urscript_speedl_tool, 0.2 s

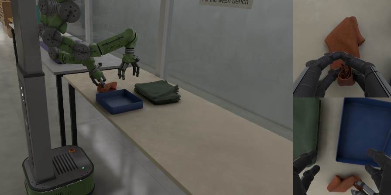R -86 490 1566, 0 100 1, -72 0 -69, 99, tips 18 -58 147, 18 57 147, -18 57 147, -18 -57 147. L -283 600 1684, 26 82 52, 89 0 -45, 0, tips 18 1 147, 18 -8 147, -18 -2 146, -18 15 146. Base. Camera 1459, 2 38 93, 100 -6 0

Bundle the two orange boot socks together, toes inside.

speedl(in_tool([0.000, 0.000, 0.000, 0.00, 0.00, 0.00]), a=5) # right
rq_move(55) # right
set_thumb([0.000, 0.000, 0.000]) # right
set_index([0.000, 0.000, 0.000]) # right
set_middle([0.000, 0.000, 0.000]) # right
set_ring([0.000, 0.000, 0.000]) # right
speedl(in_tool([-0.024, -0.001, 0.019, -0.01, 0.01, 0.06]), a=5) # left
rq_move(255) # left
set_thumb([0.000, 0.000, 0.000]) # left
set_index([0.000, 0.000, 0.000]) # left
set_middle([0.000, 0.000, 0.000]) # left
set_ring([0.000, 0.000, 0.000]) # left
set_base([0.000, 0.000, 0.00])
